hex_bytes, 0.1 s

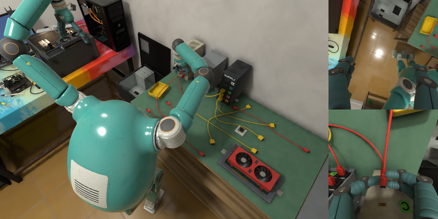R 84 855 974, 13 99 9, -76 4 64, 9, tips 0 -14 128, 12 12 129, -12 14 130. L -474 502 866, 0 100 0, 91 0 -40, 126, tips 0 75 145, 12 -74 147, -12 -74 147. Base. Camera 1722, -3 79 62, 100 4 0

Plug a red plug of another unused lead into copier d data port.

7E57FD80F800800800FFF800800800800800800800800800800800800800800800000800800800800800800800800800800800800
